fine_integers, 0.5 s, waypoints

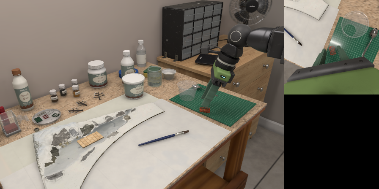R 401 500 51, 5 32 -95, 99 -14 0, 44. Camera -362 663 482, 88 9 -47, 8 -100 -3
40134,49963,5122,-21928,-19114,-3637,4405

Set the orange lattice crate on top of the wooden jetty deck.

40121,49955,2104,-21919,-19056,-3588,4405
